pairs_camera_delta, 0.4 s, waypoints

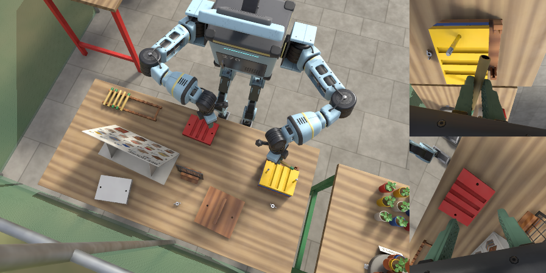R 13 -81 1414, 3 33 94, 44 84 -31, 62. L 354 112 1370, 28 49 82, 58 -77 26, 14. Base. Camera 1540, -3 -33 -94

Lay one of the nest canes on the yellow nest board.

R: position x=+0 y=+0 z=-1 rotation rx=-0.1 ry=+0.0 rz=+0.0 | L: position x=+17 y=+17 z=-15 rotation rx=+3.2 ry=+11.0 rz=+36.4 grip=-14 | base forward=+0 left=+0 turn_left=+0.0
